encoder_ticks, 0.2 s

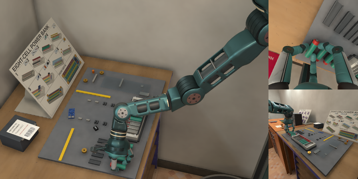R joints -29 37 46 38 -68 107, 507 309 32, 0 0 -100, 5 -100 0, 31, tips 0 -23 153, 21 12 153, -21 12 153. Torso joints 823. Base. Camera 168 1124 1267, 23 -69 -68, -95 -31 0
1718,2472,2574,2484,1272,3260,31,0,-23,153,21,12,153,-21,12,153,823,0,0,2048

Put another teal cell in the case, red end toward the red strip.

1718,2472,2574,2484,1272,3260,22,0,-19,153,16,9,153,-17,9,153,823,0,0,2048
